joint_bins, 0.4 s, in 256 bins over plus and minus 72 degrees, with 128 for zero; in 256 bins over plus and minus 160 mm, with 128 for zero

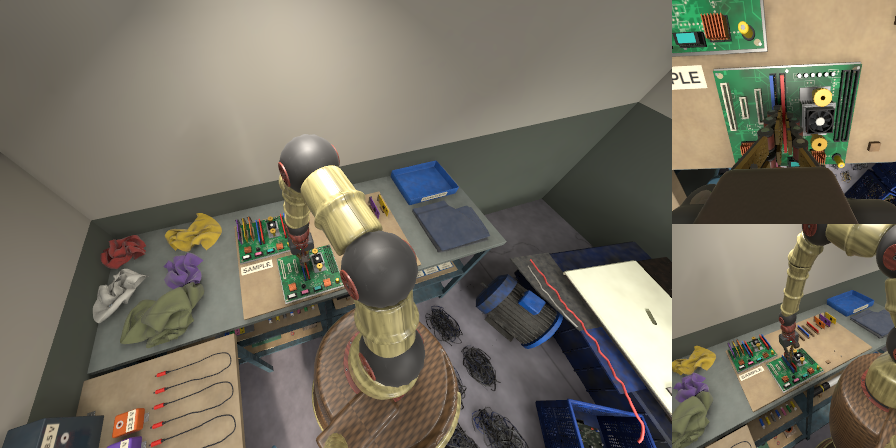R joints 8 24 46 92 0 17 13, 511 -68 74, 0 0 -100, -36 -93 0, 4. Torso joints 412. Base. Camera 35 145 1045, 46 -37 -81, -63 -78 0

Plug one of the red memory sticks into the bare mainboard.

128 128 128 128 129 129 127 37 128 128 128 128
